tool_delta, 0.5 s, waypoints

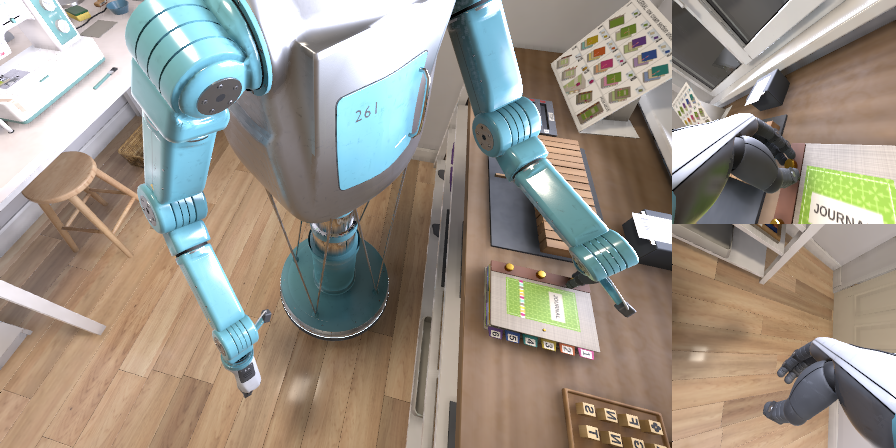R -240 845 122, -49 84 24, 40 46 -79, 40, tips 15 19 125, 21 74 125, 4 75 126. L 539 655 275, 0 100 -1, -87 0 -48, 13, tips 15 -33 124, 24 -60 125, 7 -62 126. Base. Camera 1464, 0 84 55, 100 0 0

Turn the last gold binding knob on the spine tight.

R500499500500500500501t500499500i500500501m500500500 L499500500500499536487t501490497i499504498m499505497 B500500500
